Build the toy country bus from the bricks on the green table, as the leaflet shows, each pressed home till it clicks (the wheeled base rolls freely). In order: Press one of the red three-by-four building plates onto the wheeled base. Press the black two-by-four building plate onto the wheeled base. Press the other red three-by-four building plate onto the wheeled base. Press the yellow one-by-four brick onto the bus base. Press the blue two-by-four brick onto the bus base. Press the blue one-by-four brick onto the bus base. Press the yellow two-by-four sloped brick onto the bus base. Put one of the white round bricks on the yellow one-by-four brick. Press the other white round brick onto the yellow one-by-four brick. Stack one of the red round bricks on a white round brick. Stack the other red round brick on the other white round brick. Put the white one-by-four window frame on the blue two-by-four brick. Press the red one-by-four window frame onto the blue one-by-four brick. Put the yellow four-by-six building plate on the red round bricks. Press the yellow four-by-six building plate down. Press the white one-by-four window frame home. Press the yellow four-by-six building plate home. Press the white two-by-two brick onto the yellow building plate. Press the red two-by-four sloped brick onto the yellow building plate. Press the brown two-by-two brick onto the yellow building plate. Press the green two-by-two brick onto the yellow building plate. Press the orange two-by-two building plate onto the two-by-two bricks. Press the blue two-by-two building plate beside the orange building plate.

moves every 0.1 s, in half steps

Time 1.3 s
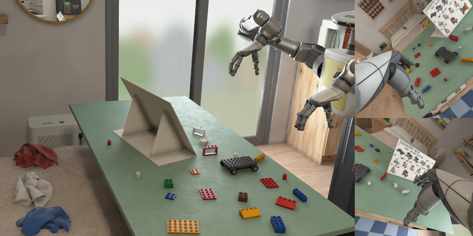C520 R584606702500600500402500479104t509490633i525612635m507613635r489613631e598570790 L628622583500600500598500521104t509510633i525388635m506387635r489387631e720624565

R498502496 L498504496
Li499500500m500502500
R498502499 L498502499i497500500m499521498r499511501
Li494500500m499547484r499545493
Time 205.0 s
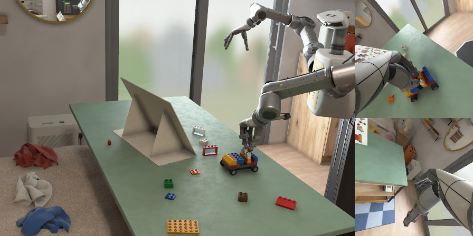C520 R595603841500600500401500515104t509490633i525612635m507613635r489613631e695570865 L581659614498600501535502407006t517461634i526437635m506440635r489454560e657569569

Lt496486495
Lt496486495
Lt496486495
Lt496486495
Lt496486495
L497506497t496486495
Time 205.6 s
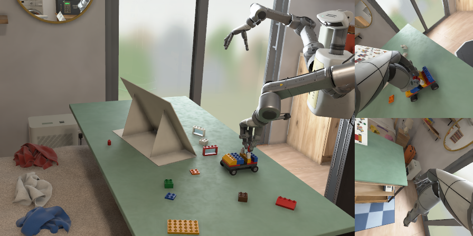C520 R595603841500600500401500515104t509490633i525612635m507613635r489613631e695570865 L580659614498600501535502407006t517461634i526438635m507439635r489454560e657569569

L497510495500500498500t496486495
L497510495t495486495
L497510497t495486495
L497508497t495486495
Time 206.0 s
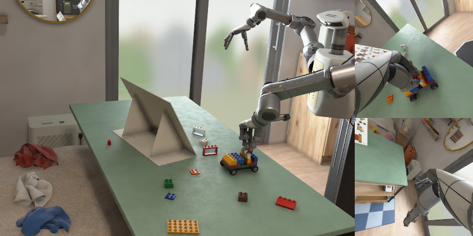C520 R594603841500600500401500515104t509490633i525612635m507613635r489613631e695570865 L580661614499600501536502407006t517461634i526438635m507439635r489454560e656569569

L497508497t495486495
Lt495486495
L497506495t495486495i498509497
L497504497t495486495
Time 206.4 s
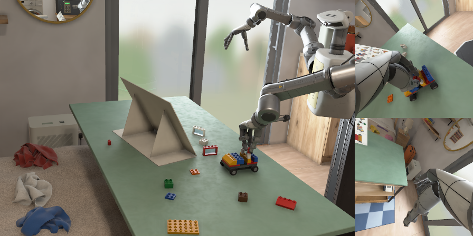C520 R595603841500600500401500515104t509490633i525612635m507613635r489613631e695570865 L580661614499600501536502407006t517461634i526438635m507439635r489454560e656570569

Lt495486495
L496506499t495486495
Lt495486495
Lt495486495
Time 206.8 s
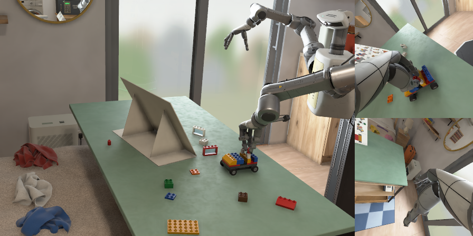C520 R595603841500600500401500515104t509490633i525612635m507613635r489613631e695570865 L580661614499600501535502407006t517461634i526438635m507439635r489454560e656570569

L499508498t495486495
Lt495486495
Lt495486495
Lt495486495
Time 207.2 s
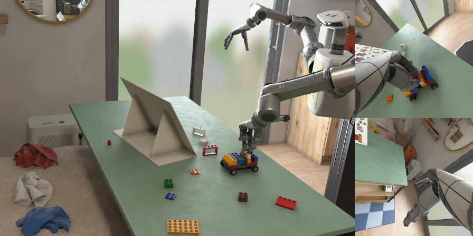C520 R595603841500600500401500515104t509490633i525612635m506613635r489613631e695570865 L580661614499600501535502407006t517461634i526438635m507439635r489454560e656570569

Lt495486495
Lt495486495
Lt495486495
Lt495486495
Lt495486495
Lt496482494i497511496m499507497
L497508497t498474489i497515494m499511494
L497512497t498473488m499512494
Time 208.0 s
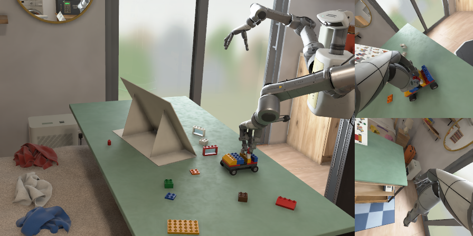C520 R595603841500600500401500515104t509490633i525612635m507613635r489613631e695570865 L580662614499600501535502407005t517460634i527439635m506440635r489454560e656570569

L497514497t498473488i496515493
L497514497t498473488
Lt498473488
L499514498t498473489
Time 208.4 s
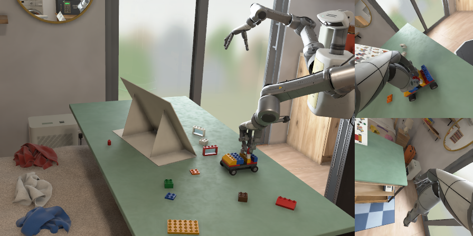C520 R595603841500600500401500515104t509490633i525612635m506613635r489613631e695570865 L580662614499600501535502407005t517460634i525438635m506441634r489454560e656570569

Lt498473489
L497514497t497473489
Lt497473488m500510495
Lt497472488
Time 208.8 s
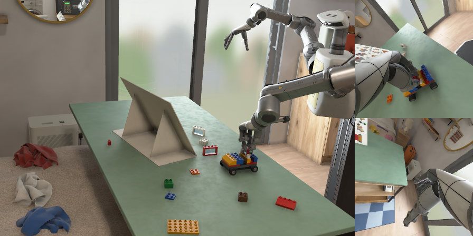C520 R595603841500600500401500515104t509490633i525612635m507613635r489613631e695570865 L580662614499600501535502407005t517461634i525438635m506441634r489454560e655570569

L499510498t497472488
L499506498t497473488
Lt497473488
Lt497473489
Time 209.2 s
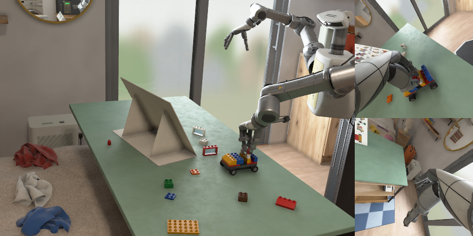C520 R594603841500600500401500515104t509490633i525612635m506613635r489613631e695570865 L580662614499600501535502407005t517460634i525438635m506441634r489454560e656570569

Lt497473489
Lt496473489
L497508497t496473488
Lt496473488
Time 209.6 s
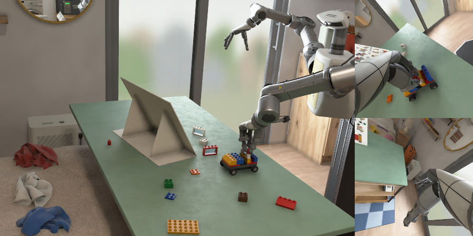C520 R595603841500600500401500515104t509490633i525612635m507613635r489613631e695570865 L580662614499600501535502407005t517460634i525438635m506441634r489454560e656570569

Lt496473488
Lt496473488
R494502492 Lt497479492i498512495m500508496
R488500472 Lt499493498i499504499m500503499
R480500448 L497506497t500501500i500499500m500499500
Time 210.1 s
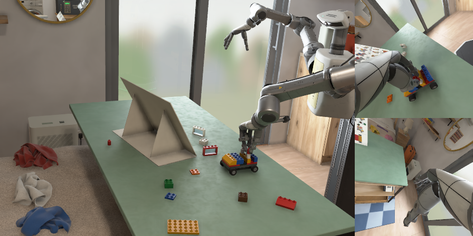C520 R594603839500600500401500515104t509490633i525612635m506613635r489613631e693570866 L580662614499600501536502407006t517461634i525438635m506440635r489454560e656570569

R469498423 L497506497
R464498403 Li500499500m500499500
R462496394 Lt500501500m500499500
R462496390 L497500497t500502500i499498500m500496500
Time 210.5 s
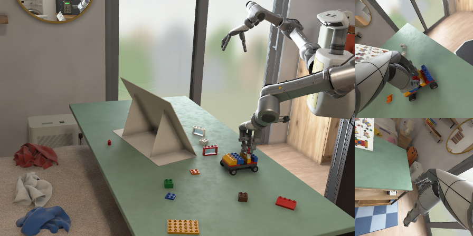C520 R588602821500600500401500515104t509490633i525612635m507613635r489613631e674575866 L580662614499600501535502407009t516463634i525436635m506439635r489454560e656570569

R462494390e417500484 L499482498500498500500t499507500i500493500m500490500r500501503
R462496390 L497462495500496500500t499508500i500490500m501489501r500502506
R462496390 L490456491500484500500t499505500i501494500m501493501r500503507
R462496392 L479464487500470498500i500499500r500501506
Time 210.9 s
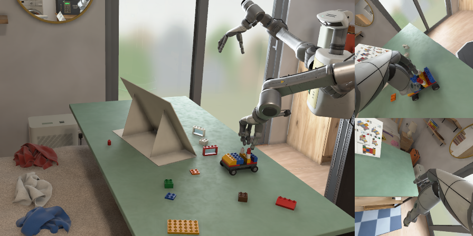C520 R580600798500600500401500515104t509490633i525612635m506613635r489613631e649575860 L580655614499600501540501409027t515470634i525427635m507428635r489456566e659566570

R460496392 L473472483500462498500r500500505
R460496392 L470474480500462500500r500500503
R462496390 L470472480500462500500
R462496390 L470470478500462502500r500500501
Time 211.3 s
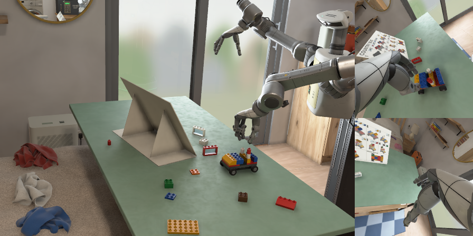C520 R572599775501600500401501515104t509490633i525612635m506613635r489613631e627573845 L574648610500600501564501423027t515471634i525428635m507428635r489457571e662562571

R462496390 L470474478500462502500
R462496392 L470474480500460500500
R462496392 L468474480500460500500
R462496392 L468474478500462502500
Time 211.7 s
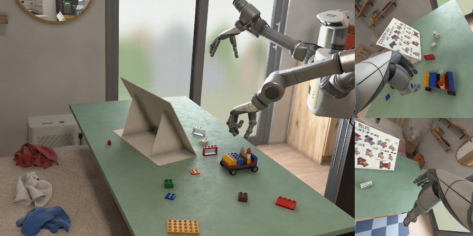C520 R565597752501600500401501515104t509490633i525612635m507613635r489613631e611569826 L568642606500600500584500445027t515471634i525428635m507428635r489456571e663557574

R462496390 L468476478500462502500
R462496390 L468474478500462500500
R462496390 L468474478500462500500
R462496392 L468474478500460502500
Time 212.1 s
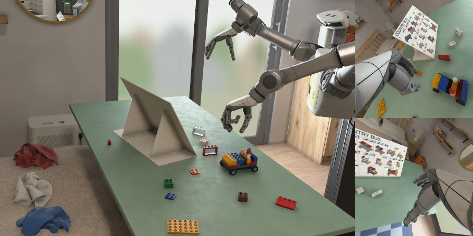C520 R557596729501600501401501515104t509490633i525612635m506613635r489613631e601566804 L562636602500600500596500471027t515471634i525428635m507428635r489456571e662551578

R462496392 L466474480500460502500
R462496392 L466474480500462500500
R462494392 L466474478500462500500
R463496397 L466474478500460500500
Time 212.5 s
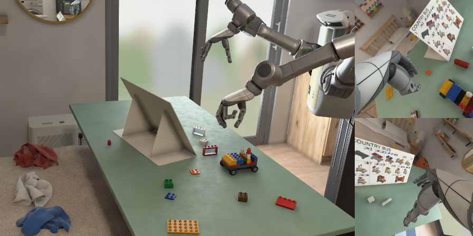C520 R550594707501600501401501515104t509490633i525612635m506613635r489613631e597563781 L556630599500600500600500499027t515471634i525428635m507428635r489456571e658546582

R469498414 L464474477500460500500
R474498436 L464474479500462502500e491478520
R484500465 L465474481498462501500
L467476484498464500500
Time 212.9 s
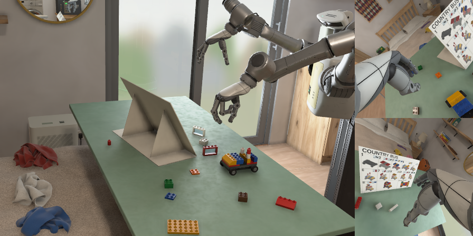C520 R546594693501600501401501515104t509490633i525612635m507613635r489613631e597562767 L549624594500600500596500528027t515471634i525428635m507428635r489456571e654544585

L471480485500470500500
R494502499 L476486488500476500500e493490511
L486496490500486500500e501494504
L491502494e510494502
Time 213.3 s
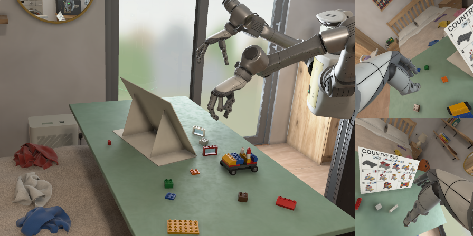C520 R545594693500600500401500515104t509490633i525612635m506613635r489613631e597562767 L545620592500600500590500544027t515471634i525428635m507428635r489456571e650544586

hold
hold
hold
hold
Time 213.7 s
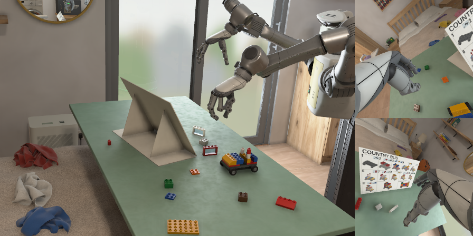C520 R545594693500600500401500515104t509490633i525612635m506613635r489613631e597562767 L545620592500600500590500544027t515471634i525428635m507428635r489456571e650544586

hold
R495504497
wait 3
B501498500
B503493501
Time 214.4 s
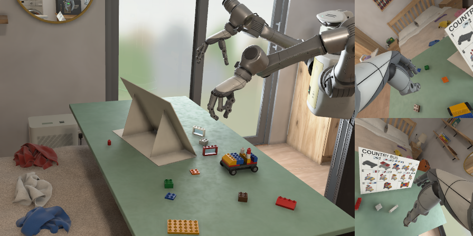C520 R545594693500600500401500515104t509490633i525612635m506613635r489613631e597562767 L545620592500600500590500544027t515471634i525428635m507428635r489456571e650544587

B505486502
B508478503
B511470504
B514463506
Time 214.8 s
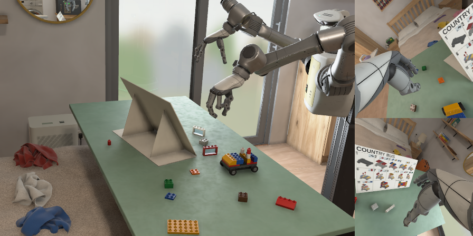C520 R543594701500600500401500514104t509490633i525612635m506613635r489613631e595562776 L544620600500600500589500545027t515471634i525428635m507428635r489456571e649544595

B517456507
B519450507
B520445507
B522441508
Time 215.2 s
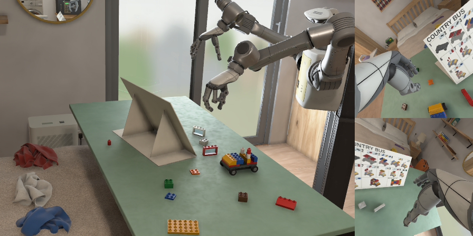C520 R539594719500600500401500512104t509490633i525612635m506613635r489613631e589562795 L542620618500600500588500547027t515471634i525428635m507428635r489456571e647544616

B524438509
B525435510
B525433510
B526432510
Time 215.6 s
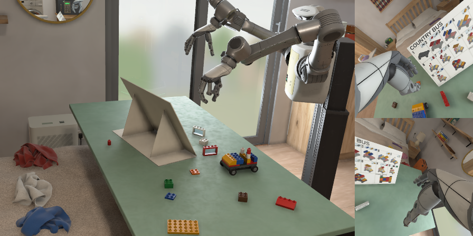C520 R533594743500600500400500509104t509490633i525612635m506613635r489613631e581562820 L539620642500600500587500549027t515471634i525428635m507428635r489456571e643544643

B526432510
B526433509
B524435509
B523438509
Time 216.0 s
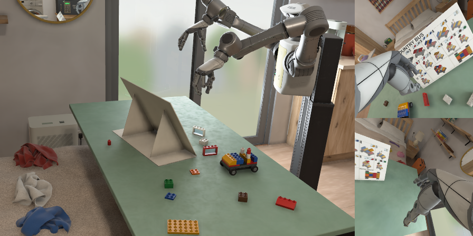C520 R525594769500600500400500507104t509490633i525612635m506613635r489613631e571562847 L534620668500600500585500552027t515471634i525428635m507428635r489456571e639544671

B522442508
B520447508
L495506496 B518452507
B516458506
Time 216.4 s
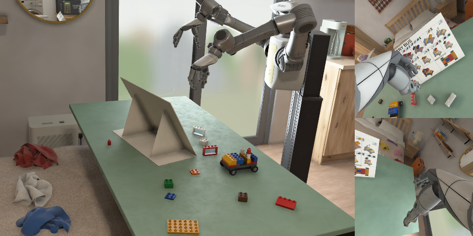C520 R519594789500600500400500504104t509490633i525612635m506613635r489613631e563562867 L530620688500600500584500554027t515471634i525428635m507428635r489456571e635544694

B513464505
B510471504
B508479503
B505487502
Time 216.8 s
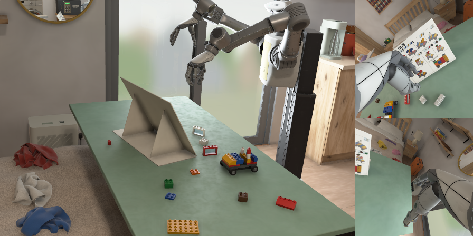C520 R515594800500600500400500503104t509490633i525612635m506613635r489613631e558562879 L528620700500600500584500555027t515471634i525428635m507428635r489456571e632544706

B502494501
B502496501
B505492501
B510485502
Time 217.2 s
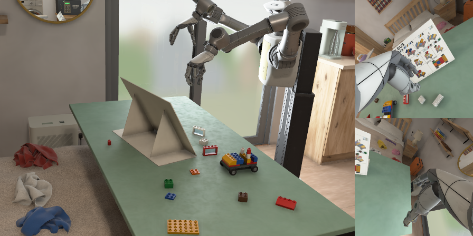C520 R515594801500600500400500503104t509490633i525612635m507613635r489613631e557562882 L527620700500600500583500555027t515471634i525428635m507428635r489456571e631544709

B514479504
B518473505
B522467505
B526461506
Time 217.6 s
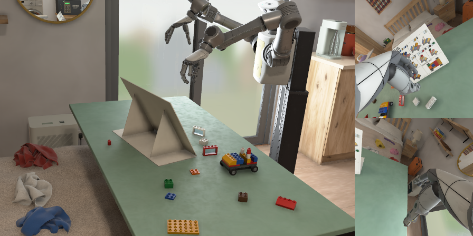C520 R507594812500600500400500502104t509490633i525612635m506613635r489613631e549562892 L521620711500600500583500556027t515471634i525428635m507428635r489456571e626544720

B529456507
B532452508
B534448508
B536445509
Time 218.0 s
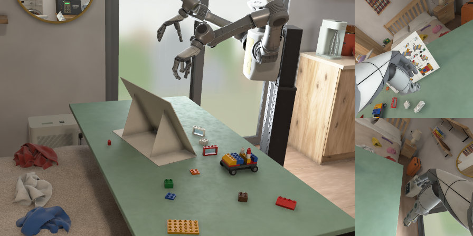C520 R495594828500600500400500499104t509490633i525612635m506613635r489613631e535562910 L512620729500600500581500558027t515471634i525428635m507428635r489456571e616544740

B538443509
B539441510
B540439510
B541438510
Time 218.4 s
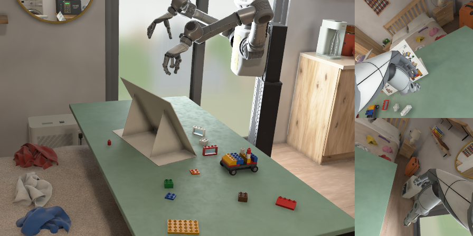C520 R482594846500600500400500497104t509490633i525612635m507613635r489613631e517562931 L501620747500600500580500560027t515471634i525428635m507428635r489456571e603544764

B541439510
B540440510
B539441509
B538443509
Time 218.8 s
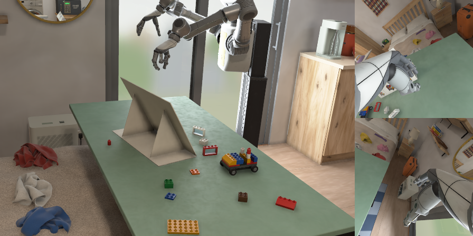C520 R463594870500600500400500493104t509490633i525612635m506613635r489613631e498562953 L485620771500600500578500563027t515471634i525428635m507428635r489456571e589544788

B536446509
B533450508
B530453507
B527458507
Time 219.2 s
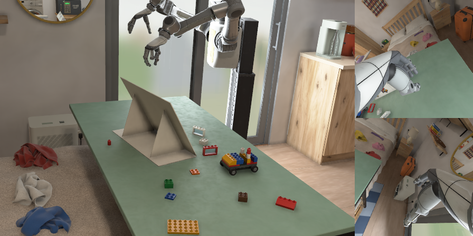C520 R450594885500600500400500491104t509490633i525612635m506613635r489613631e481562971 L474620787500600500576500564027t515471634i525428635m507428635r489456571e576544808

B524463506
B521469505
B517475504
B513482504
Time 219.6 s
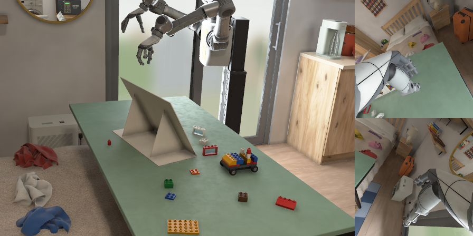C520 R437595896501600500401501490104t509490633i525612635m506613635r489613631e470562983 L463622798500600500575499566027t515471634i525428635m507428635r489456571e568544821

B509487503
B504493501
B502498500
B504500500
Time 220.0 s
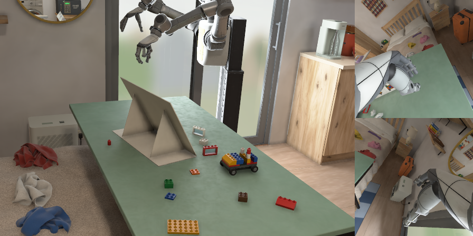C520 R436594900500600500401500489104t509490633i525612635m506613635r489613631e467561988 L462620802500600500575500566027t515471634i525428635m507428635r489456571e568542825

B510501501
L497502501 B516503502
B522504503
B526504503
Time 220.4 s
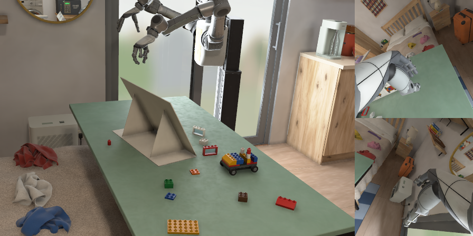C520 R430594897500600500401500488104t509490633i525612635m506613635r489613631e461561985 L457621799500600500575500567027t515471634i525428635m507428635r489456571e562543823

B530504504
B535505504
B540506505
B543507505
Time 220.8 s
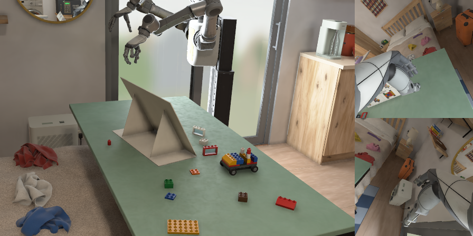C520 R419594892500600500401500487104t509490633i525612635m506613635r489613631e446561980 L447621795500600500574500567027t515471634i525428635m507428635r489456571e549542820

B547508506
B550508506
B556509503
B558509506
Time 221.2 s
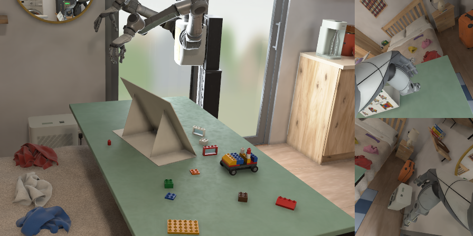C520 R395594886501600499401501486104t509490633i525612635m506613635r489613631e426561971 L425620789500600499573500569027t515471634i525428635m507428635r489456571e533543813

B557510509
B557510509
L512496500 B557510508
B559509508
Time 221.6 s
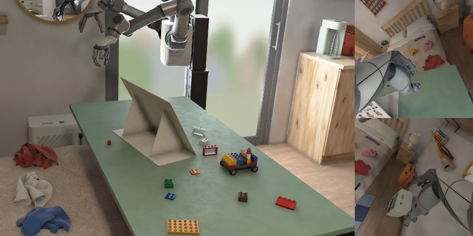C520 R375594871500600500401500483104t509490633i525612635m506613635r489613631e402560960 L406621776500600501571500570027t515471634i525428635m507428635r489456571e514543804

L511498502 B560509508
Le467490508 B560509508
B558509507
L509502494 B556509507
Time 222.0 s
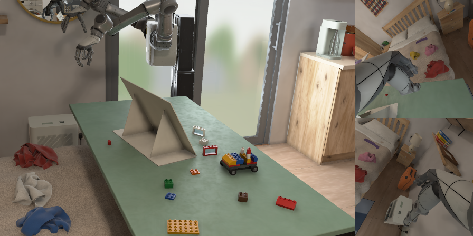C520 R355594862500600500402500481104t509490633i525612635m506613635r489613631e378560949 L388620767500600500570500572027t515471634i525428635m507428635r489456571e492542798

B554510506
B551510505
B548509504
B545509505
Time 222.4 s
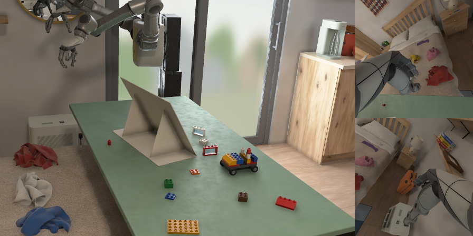C520 R332594850500600500402500479104t509490633i525612635m506613635r489613631e356560940 L368620756500600500568500573027t515471634i525428635m507428635r489456571e473542790

B542508505
B539507505
B534506504
B530505503
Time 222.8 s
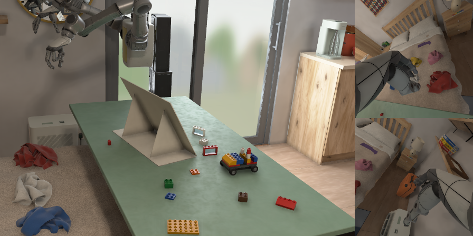C520 R317594842500600500403500478104t509490633i525612635m506613635r489613631e340560932 L355620748500600500567500574027t515471634i525428635m507428635r489456571e459542784

B525504503
B520503502
B514502501
B509502501
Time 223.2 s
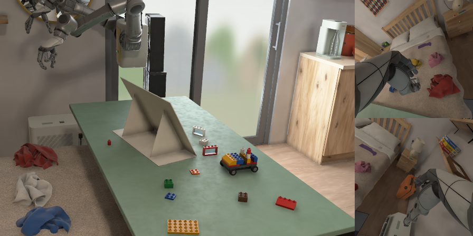C520 R309594838500600500403500477104t509490633i525612635m506613635r489613631e331560928 L347620744500600500567500575027t515471634i525428635m507428635r489456571e452542781

hold
hold
hold
hold
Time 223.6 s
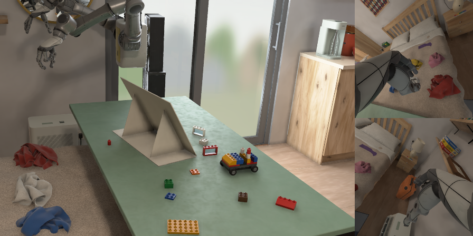C520 R309594837500600500403500477104t509490633i525612635m506613635r489613631e330560927 L347620744500600500566500575027t515471634i525428635m507428635r489456571e451542780

hold
hold
L504502498
hold
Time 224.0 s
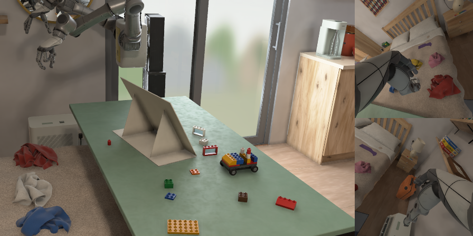C520 R309594837500600500403500477104t509490633i525612635m506613635r489613631e330560927 L347620743500600500566500575027t515471634i525428635m507428635r489456571e451542780

hold
hold
hold
E507500
E529500
